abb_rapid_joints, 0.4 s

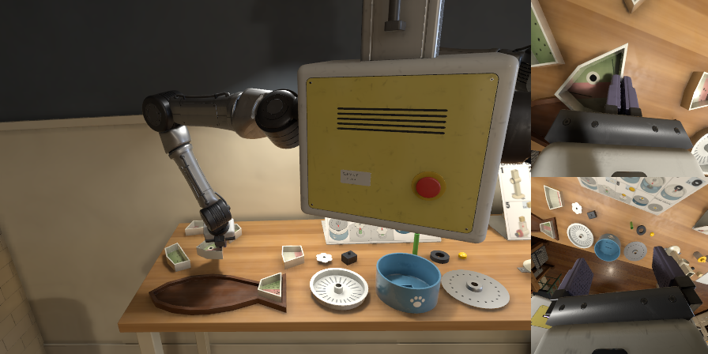R joints 99 10 -85 85 -80 94 24, 515 49 488, -1 7 -100, 79 -61 -5, 94. L joints -40 97 -47 122 -29 -51 -29, 160 540 110, 46 29 -84, 55 -84 0, 4. Torso joints 556. Base. Camera -614 -77 690, 82 46 -35, 47 -88 -6
T_ROB_R: MoveAbsJ [98.8,9.9,-84.8,85.1,-80.4,93.6,23.6], vmax, fine, tool0;
T_ROB_R: g_MoveTo 94.0;
T_ROB_L: MoveAbsJ [-39.7,97.3,-46.5,122.3,-28.7,-51.4,-29.5], vmax, fine, tool0;
T_ROB_L: g_MoveTo 3.6;
Set_torso [556.1];
Set_base [0.0,0.0,0.0];

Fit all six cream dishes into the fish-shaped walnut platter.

T_ROB_L: MoveAbsJ [-45.8,96.9,-61.0,115.4,-57.5,-57.8,-12.9], vmax, fine, tool0;
T_ROB_L: g_MoveTo 0.0;
Set_base [0.0,0.1,0.0];
